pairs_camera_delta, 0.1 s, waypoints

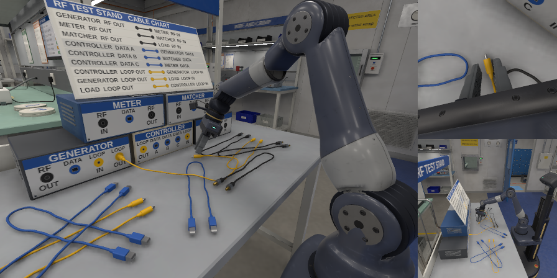R -39 36 754, -43 87 23, -17 -33 93, 22. Base. Camera 319, 2 -94 -33

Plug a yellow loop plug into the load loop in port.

position x=+0 y=+19 z=+6 rotation rx=+0.0 ry=+0.9 rz=+0.3 | base forward=+0 left=+1 turn_left=+0.0
